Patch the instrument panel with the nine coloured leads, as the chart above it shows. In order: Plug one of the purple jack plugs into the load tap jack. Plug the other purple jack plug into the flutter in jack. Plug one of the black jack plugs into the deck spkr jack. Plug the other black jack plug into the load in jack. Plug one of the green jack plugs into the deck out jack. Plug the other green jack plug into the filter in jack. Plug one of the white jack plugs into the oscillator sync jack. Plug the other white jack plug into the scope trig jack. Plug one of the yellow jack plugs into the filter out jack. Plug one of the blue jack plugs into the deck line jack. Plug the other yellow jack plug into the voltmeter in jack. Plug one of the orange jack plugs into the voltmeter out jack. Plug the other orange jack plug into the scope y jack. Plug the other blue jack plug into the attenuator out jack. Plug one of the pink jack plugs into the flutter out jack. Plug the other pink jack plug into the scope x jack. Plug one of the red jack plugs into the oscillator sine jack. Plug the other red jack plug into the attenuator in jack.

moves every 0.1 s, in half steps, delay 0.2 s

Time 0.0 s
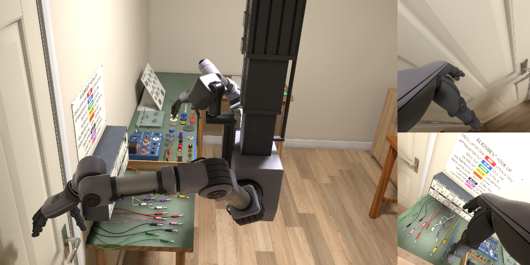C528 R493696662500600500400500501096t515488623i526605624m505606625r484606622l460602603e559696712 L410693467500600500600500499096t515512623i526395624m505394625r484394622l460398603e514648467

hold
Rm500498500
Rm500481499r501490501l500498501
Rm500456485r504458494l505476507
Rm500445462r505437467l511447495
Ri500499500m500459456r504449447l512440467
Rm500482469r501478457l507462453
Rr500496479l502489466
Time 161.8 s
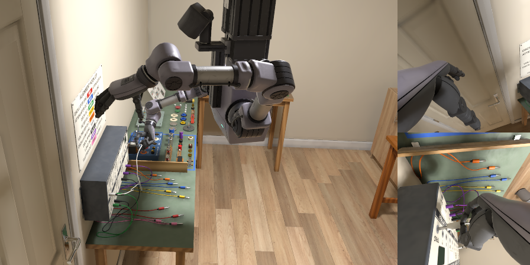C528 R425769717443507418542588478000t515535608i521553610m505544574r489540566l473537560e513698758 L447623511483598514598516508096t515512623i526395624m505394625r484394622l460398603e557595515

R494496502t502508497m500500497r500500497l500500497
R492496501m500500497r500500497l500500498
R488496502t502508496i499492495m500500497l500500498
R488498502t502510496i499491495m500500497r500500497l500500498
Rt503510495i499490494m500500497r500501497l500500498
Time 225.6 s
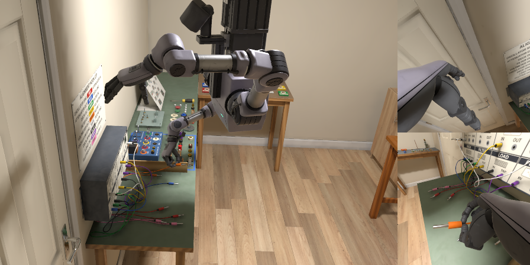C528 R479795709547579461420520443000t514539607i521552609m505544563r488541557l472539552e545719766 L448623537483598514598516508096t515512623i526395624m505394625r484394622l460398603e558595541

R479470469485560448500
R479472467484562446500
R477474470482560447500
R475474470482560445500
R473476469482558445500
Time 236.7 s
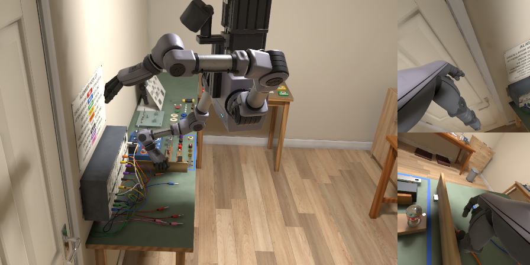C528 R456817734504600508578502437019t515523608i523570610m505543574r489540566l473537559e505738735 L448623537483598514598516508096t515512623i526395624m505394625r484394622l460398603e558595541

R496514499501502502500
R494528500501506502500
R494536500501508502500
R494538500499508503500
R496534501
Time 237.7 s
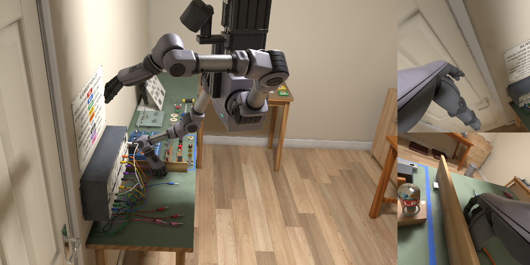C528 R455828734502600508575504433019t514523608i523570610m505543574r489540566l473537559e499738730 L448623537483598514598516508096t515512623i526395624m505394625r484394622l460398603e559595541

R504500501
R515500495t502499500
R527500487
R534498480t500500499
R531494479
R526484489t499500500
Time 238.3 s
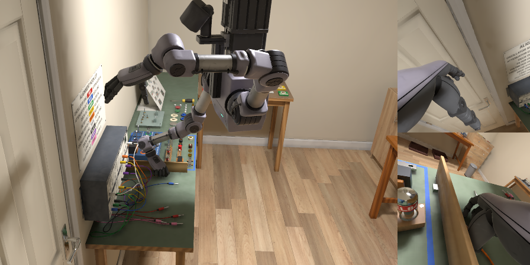C528 R459828732502600508574504433019t517522609i523570610m505543574r489540566l473537559e505739731 L448623537483598514598516508096t515512623i526395624m505394625r484394622l460398603e558595541

R518474498499502498500t499500500
R501472504501510497500
R488476502501522496500
R474486498500534494500
R463496497500542494500
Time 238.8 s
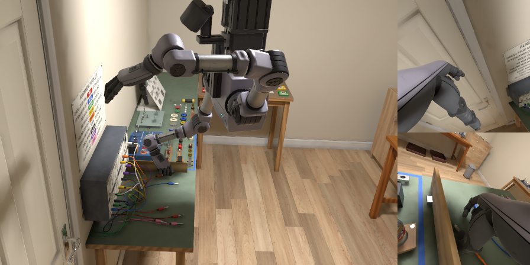C528 R463823731503600508571503430019t516523608i523570610m505543574r489540566l473537559e511739735 L448623537483598514598516508096t515512623i526395624m505394625r484394622l460398603e558595541

R458498495502546493500
R459500497502546493500
R460500499502546493500
R461500498502544493500
R465498497501540496500
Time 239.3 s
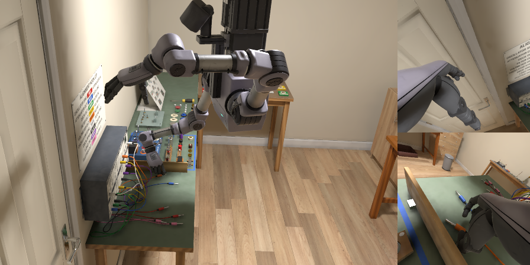C528 R453822730513599506539501408019t515523608i523570610m505543574r489540566l473537559e503737737 L448623537483598514598516508096t515512623i526395624m505394625r484394622l460398603e558595541

R472498497501532497500
R481500500501524497500
R485500499501518497500
R491500499499510498500
hold
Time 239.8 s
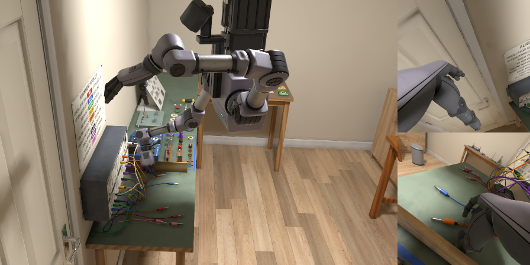C528 R446822729519598503509501400019t515523608i523570610m505543574r489540566l473537559e499735738 L448623537483598514598516508096t515512623i526395624m505394625r484394622l460398603e558595541

hold
hold
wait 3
R509506497500494500500t500503500i500497500
R519514494500486500500t500505500i500495500
R525522492500482500500
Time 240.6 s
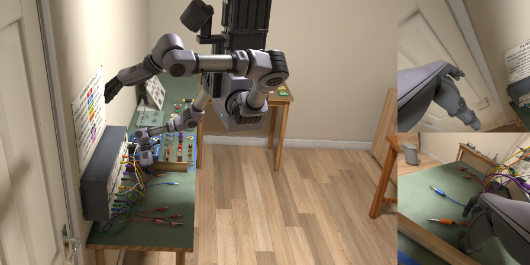C528 R445822729519598502507501400019t515523608i523570610m505543574r489540566l473537559e499735738 L448623537483598514598516508096t515512623i526395624m505394625r484394622l460398603e558595541

R521526493500484500500i500495500
R513528496502490499500i500496500
R506526498t500501500
R500516500t500502500
Rt500501500
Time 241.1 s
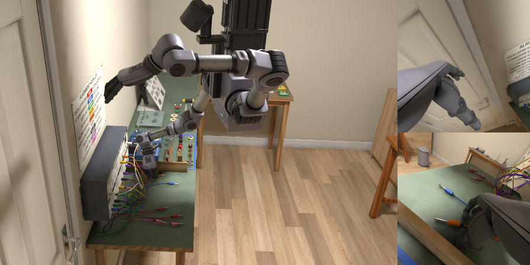C528 R450828727519598505519501402010t516528608i522563610m505543574r489540566l473537559e497736733 L448623537483598514598516508096t515512623i526395624m505394625r484394622l460398603e558595541

Rt500502500i500496499m500500499
Rt500506498i499492497m500500497r500500497l500500498
Rt501511496i499488494
Rt501510496i499490495m500500497r500500497l500500497
R500500500500502500500t501507498i500494498m500500497r500500497
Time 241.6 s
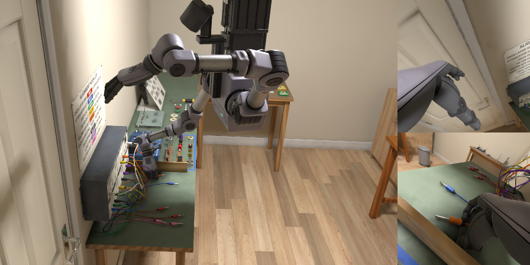C528 R450829727519598505519501402002t516533607i522556607m505543572r489540564l473537558e496736733 L448623537483598514598516508096t515512623i526395624m505394625r484394622l460398603e558595541

Rt500503500i500498501m500500497l500500498
Rt500501500i500499501m500500497r500500497l500500498
R500500500t500502500i500497500m500500497r500501497l500500498
Rt500503500m500500497l500501498
R500502500500502500500m500500497r500501498l500501498
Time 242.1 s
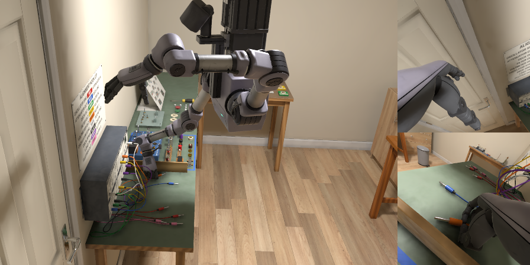C528 R450829727519598505518501402000t516536607i521553608m505543568r489540560l473537555e496736733 L448623537483598514598516508096t515512623i526395624m505394625r484394622l460398603e558595541

R501502502500508500500t501504499i500496499m500500497r500501498l500501498
Rt501505498i500495498m500501498l500501498
Rt501506497i500494497m500501498r500501499
Rt501508497i499492496m500501499r500501499l500501499
Rt501509497r500501499l500501499
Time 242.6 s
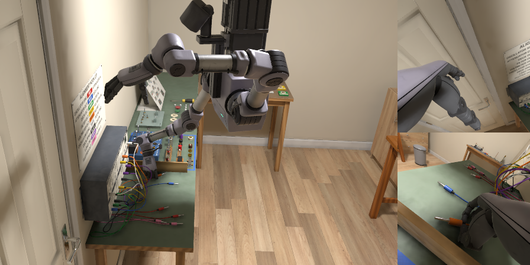C528 R450829727519598504515501401000t516537607i521553608m505544564r488542557l473539552e497736733 L448623537483598514598516508096t515512623i526395624m505394625r484394622l460398603e558595541

R513488502t501510496i499491495
R528470501
R561456505t502510495i499490494
R587446503497502499500
R586432499499514492500
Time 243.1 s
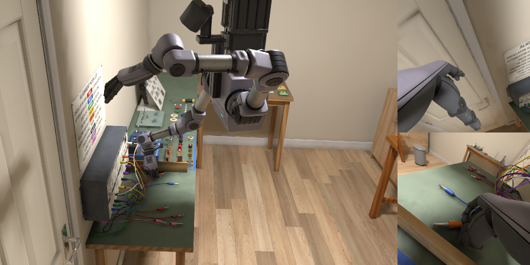C528 R454825728519598504515502401000t514538607i521552608m505545563r488543556l472540551e509737740 L448623537483598514598516508096t515512623i526395624m505394625r484394622l460398603e558595541

R558416496503528484500
R524420490506546473500
R508436487506562462500
R499452485507568458500
R496456487506570456500
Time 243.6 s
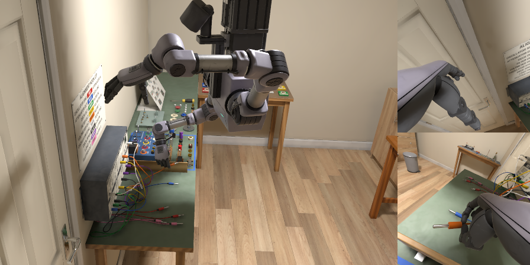C528 R470806727533594502490505401000t514538607i521551608m505545563r488543556l472540551e527728758 L448623537483598514598516508096t515512623i526395624m505394625r484394622l460398603e558595541

R494462487506568456500
R494466487506568454500
R491468484504568454500
R491468484502568455500
R491470484501568453500
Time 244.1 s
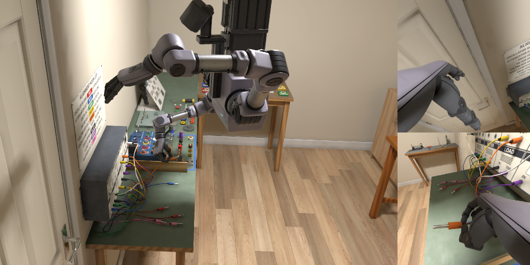C528 R470795722562575476440526425000t514538607i521551608m505545563r488543556l472540551e527722766 L448623537483598514598516508096t515512623i526395624m505394625r484394622l460398603e558595541

R489472485499566452500
R486474484498566450500
R486474484498566450500
R486476484496564451500
R485478482494564449500
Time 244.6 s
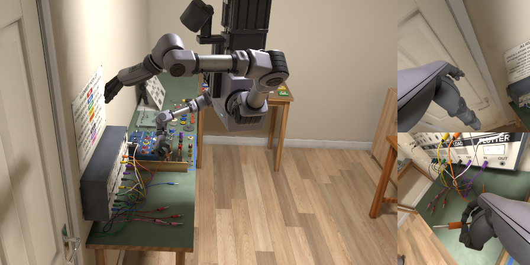C528 R467786716562546437425558469000t514538607i521551608m505545563r488543556l472540551e528716772 L448623537483598514598516508096t515512623i526395624m505394625r484394622l460398603e558595541

R484480482493562448500
R481478481491562448500
R479478482491562446500
R479480480489562447500i499491495
R477482480489560447500t503507497i499493497
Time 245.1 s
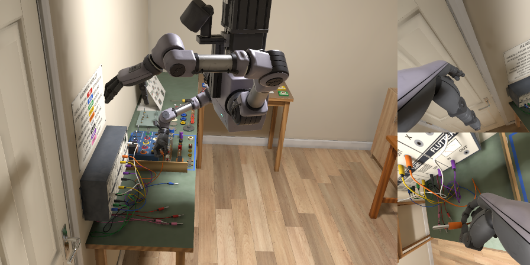C528 R461779710531519407452588501000t514538607i521551608m505545563r488543556l472540551e530711776 L448623537483598514598516508096t515512623i526395624m505394625r484394622l460398603e558595541

R472480480486560446500t503508497
R468482481485558444500t503504499i500496498
R466482482483558442500i500496498m500500501r500500501l500500501
R462482481481558443500m500500502r500500502
R458484482481556443500r500499502l500499502
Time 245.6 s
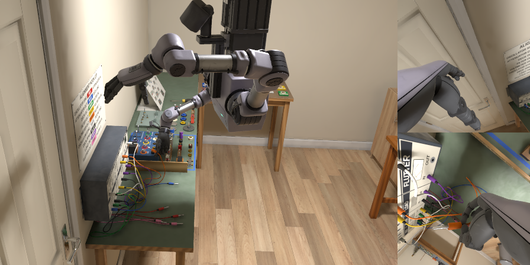C528 R452774705483504401502600503000t514537608i521551609m505545563r488543556l472540551e532711776 L448623537483598514598516508096t515512623i526395624m505394625r484394622l460398603e558595541

R450486483483550449500t502505498m500500502r500499502
R444488485484542457500
R439490489488528470500m500499502r500500501l500500501
R437494494m500499502r500500502l500500501
R455498498499502496500
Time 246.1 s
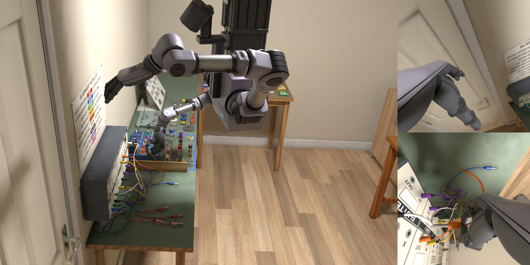C528 R438770701444506417542588478000t514537608i521551610m505545566r488542558l473539553e528719770 L448623537483598514598516508096t515512623i526395624m505394625r484394622l460398603e558595541

R481500500r500500501
R498500501m500500499r500500499
hold
hold
hold
